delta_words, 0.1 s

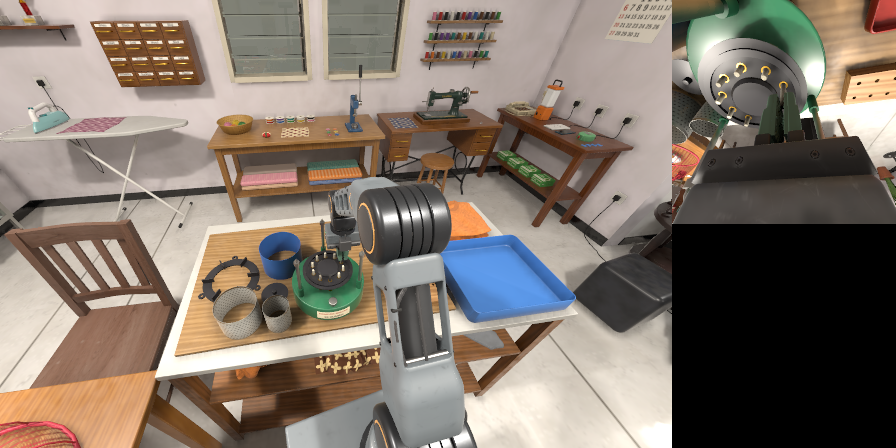R 18 573 543, -1 100 0, 98 1 17, 6. Base. Camera 744, 0 64 77, 100 0 0

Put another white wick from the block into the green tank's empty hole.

R down 21 close 6 B500500500
